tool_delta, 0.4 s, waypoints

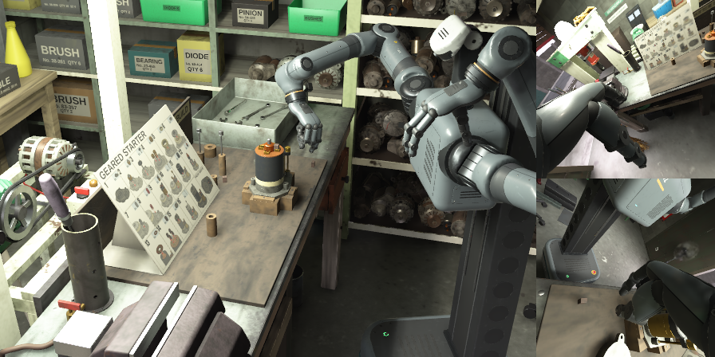R 110 943 1854, -15 98 -12, 63 1 -77, 7, tips 17 30 123, 25 63 125, 6 43 74, -13 41 66. L 328 599 1193, 0 100 -1, 100 0 8, 96, tips 17 13 122, 29 -106 123, 6 -107 125, -18 -107 121. Base. Camera 1848, 0 49 87, 100 1 0

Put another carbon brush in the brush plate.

R553483542494495464501t499500500i500499500m500500500r500500500 L500500500 B500500500
